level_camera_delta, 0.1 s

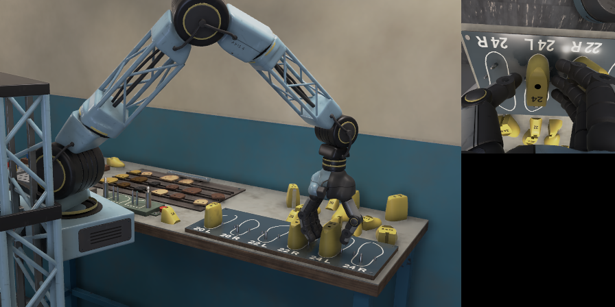R 275 526 1375, 1 100 1, -86 0 52, 51, tips 0 -41 176, 30 38 178, 0 34 178, -30 38 178. Base. Camera 594, 1 23 97, 100 -3 0

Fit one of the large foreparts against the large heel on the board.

R500500500500500500495t500504500i500500500m500499500r500500501
